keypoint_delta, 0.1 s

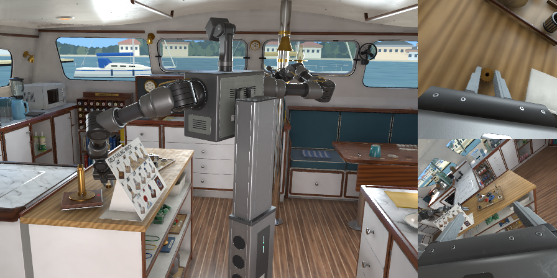R 252 210 2211, -91 39 16, 30 33 89, 110. L -515 687 1866, -2 79 61, 100 0 2, 28. Camera 707, 0 23 97, 100 -1 0

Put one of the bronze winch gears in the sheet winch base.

R500500500500500500500500500 L500492499490500500512500501
